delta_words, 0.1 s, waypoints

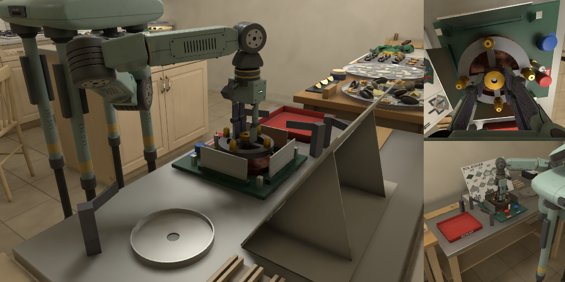R 85 341 828, 0 100 0, -70 0 71, 34. Base. Camera 445, -1 40 92, 100 2 0

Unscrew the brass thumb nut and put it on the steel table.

R right 0 ccw 34 close 8 B500500500
